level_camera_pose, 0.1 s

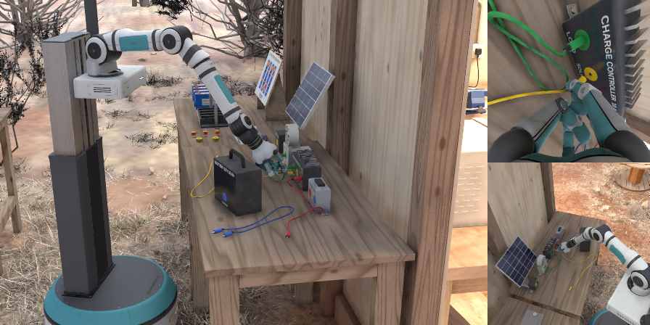R 139 852 2287, 63 78 6, 33 -19 -93, 32, tips 0 32 90, 9 -6 149, 5 12 149, -16 22 108, 18 6 106. Base. Camera 897, 0 33 94, 100 1 0
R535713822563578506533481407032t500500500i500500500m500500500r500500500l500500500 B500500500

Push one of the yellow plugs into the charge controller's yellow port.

R536713822564577505530480407017t500496510i496504498m501496499l505502485
